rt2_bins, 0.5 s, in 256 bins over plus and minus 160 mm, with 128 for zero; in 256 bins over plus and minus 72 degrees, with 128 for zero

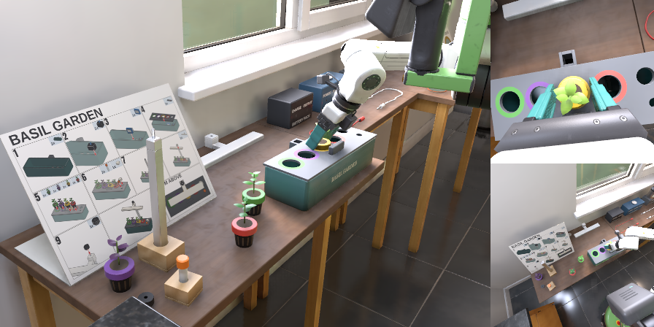R 671 -175 109, 44 -13 -89, -29 -96 0, 63. Base. Camera 423 976 604, 33 -83 -44, -93 -38 2

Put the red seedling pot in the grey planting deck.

0 119 131 157 128 128 128 83 128 128 128
